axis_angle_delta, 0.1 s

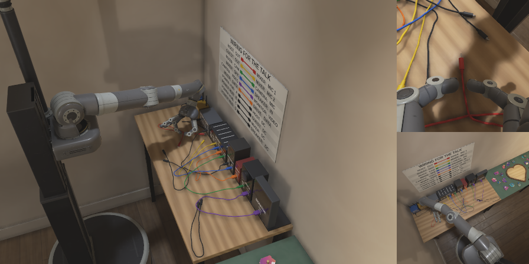R 612 174 44, -48 -41 -77, -74 67 10, 12, tips 0 -19 158, 30 125 157, 0 16 160, -30 125 157. Base. Camera 155 -1349 1382, 26 72 -64, 94 -35 -1

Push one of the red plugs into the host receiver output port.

position: -1.5 -1.5 -1.0; rotation: -0.34 0.74 -0.58 3.5; gripper: 1.2; thumb: 0.0 0.0 0.0; index: 0.0 0.0 0.0; middle: 0.0 0.0 0.0; ring: 0.0 0.0 0.0
base: 0.0 0.0 0.0
